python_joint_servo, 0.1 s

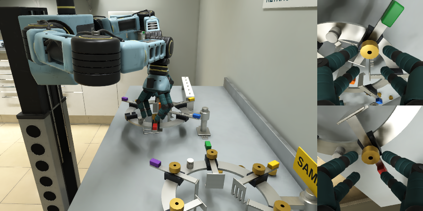R joints 88 49 -92 121 -91 101 -80, 372 -193 136, -11 -22 -97, 88 -47 0, 33, tips 19 -25 131, 19 25 131, -19 25 131, -19 -24 131. L joints 101 34 -105 121 -93 65 115, 389 26 135, 11 -21 -97, 88 47 0, 35, tips 19 26 131, 19 -25 131, -19 -25 131, -19 25 131. Torso joints 704. Base. Camera 408 -861 452, -3 92 -39, 100 3 0
right.servo_j([1.544, 0.858, -1.611, 2.108, -1.582, 1.769, -1.402])
right.gripper.move(0.033)
right.move_thumb(0.019, -0.025, 0.131)
right.move_index(0.019, 0.025, 0.131)
right.move_middle(-0.019, 0.025, 0.131)
right.move_ring(-0.019, -0.024, 0.131)
left.servo_j([1.766, 0.598, -1.831, 2.114, -1.616, 1.139, 2.012])
left.gripper.move(0.035)
left.move_thumb(0.019, 0.026, 0.131)
left.move_index(0.019, -0.025, 0.131)
left.move_middle(-0.019, -0.025, 0.131)
left.move_ring(-0.019, 0.025, 0.131)
torso.move(0.704)
base.move(0.000, 0.000, 0.000)

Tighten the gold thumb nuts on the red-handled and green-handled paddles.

right.servo_j([1.560, 0.869, -1.633, 2.176, -1.693, 1.750, -1.873])
right.gripper.move(0.015)
right.move_thumb(0.019, -0.017, 0.131)
right.move_index(0.019, 0.015, 0.131)
right.move_middle(-0.019, 0.020, 0.131)
right.move_ring(-0.019, -0.018, 0.131)
left.servo_j([1.803, 0.534, -1.860, 2.136, -1.725, 1.218, 2.750])
left.gripper.move(0.020)
left.move_thumb(0.019, 0.016, 0.129)
left.move_index(0.019, -0.011, 0.127)
left.move_middle(-0.019, -0.011, 0.126)
left.move_ring(-0.019, 0.011, 0.126)
torso.move(0.702)
